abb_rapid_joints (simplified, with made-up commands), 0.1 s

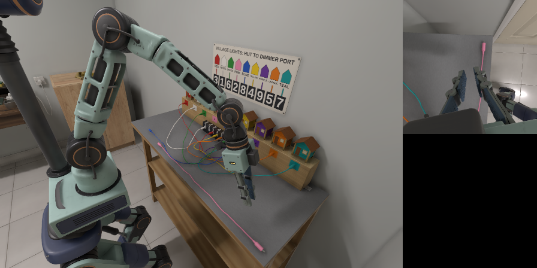R joints 6 22 -40 109 7 36 22, 406 -368 123, 12 -32 -94, -93 -36 1, 21. Torso joints 281. Base. Camera 51 -600 598, 49 69 -53, 82 -57 2
MoveAbsJ [6.1,21.7,-39.6,109.2,7.0,36.1,22.1], v10, fine, tool0;
g_MoveTo 20.8;
Set_torso [280.6];
Set_base [0.0,0.0,0.0];

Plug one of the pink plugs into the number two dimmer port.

MoveAbsJ [10.5,26.1,-40.7,105.3,9.5,37.1,24.0], v300, fine, tool0;
